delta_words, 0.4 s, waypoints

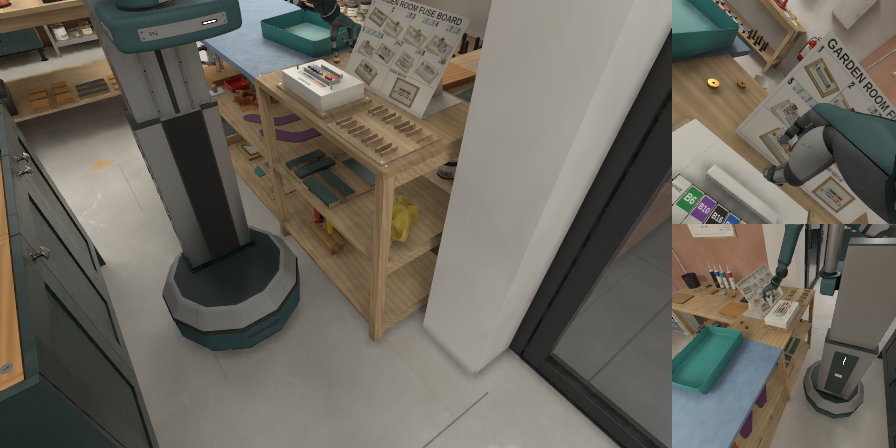R 11 499 1393, 0 100 0, 81 0 59, 26, tips 15 18 124, 16 74 125, 6 43 74. Base. Camera 1486, -2 68 73, 100 3 0

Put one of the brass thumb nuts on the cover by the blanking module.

R right 0 tipaway 0 close 17t500509499i500493499m500500499 B467500500
